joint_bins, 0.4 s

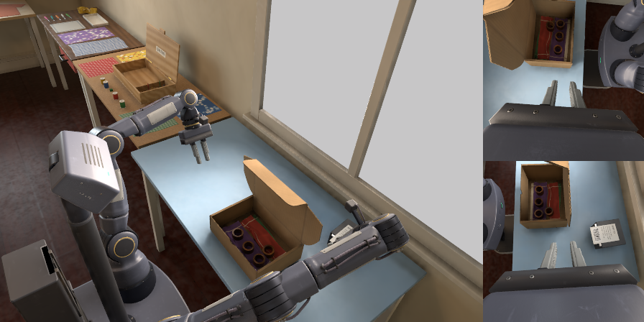R joints 14 37 14 34 6 108 -93, 562 -281 258, 6 56 -83, 100 1 7, 26. L joints 5 11 -1 70 10 101 -95, 430 256 268, -1 -50 -87, -100 2 0, 24. Torso joints 344. Base. Camera -51 -619 1070, 47 62 -63, 81 -58 3

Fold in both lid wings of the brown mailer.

129 128 129 130 127 126 127 60 129 128 128 130 128 126 127 55 99 128 128 128
